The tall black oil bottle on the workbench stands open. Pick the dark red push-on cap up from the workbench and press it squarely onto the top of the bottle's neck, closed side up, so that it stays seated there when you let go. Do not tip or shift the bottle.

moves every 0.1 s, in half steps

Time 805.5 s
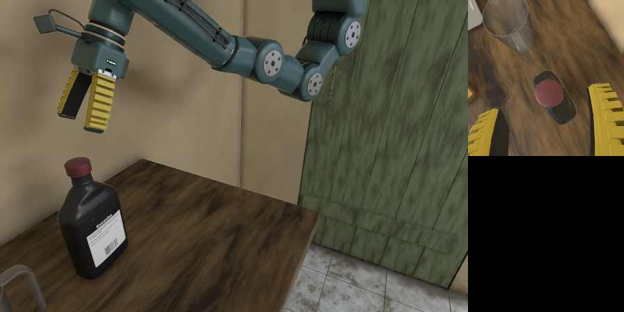C530 R437552369468587462423500564075e516536419

R500500500
hold
hold
hold
hold
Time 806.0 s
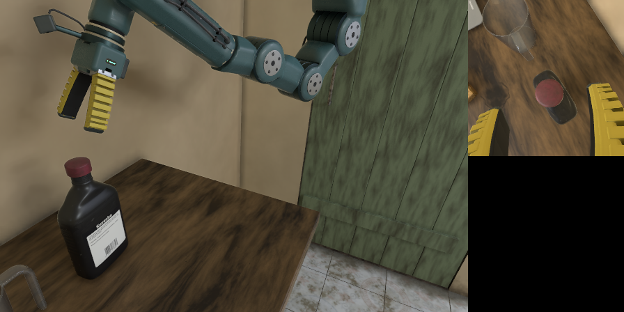C530 R437552369468587462423500564075e516536419

hold
hold
hold
hold
hold
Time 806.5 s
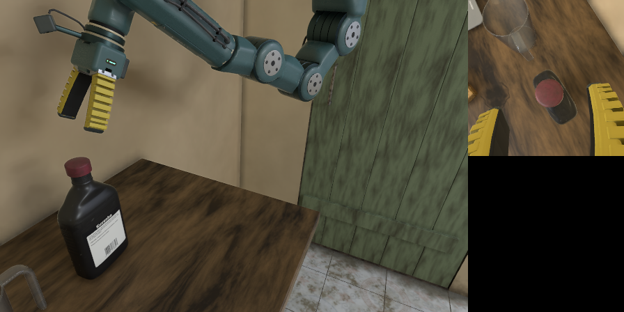C530 R437552369468587462423500564075e516536419

done
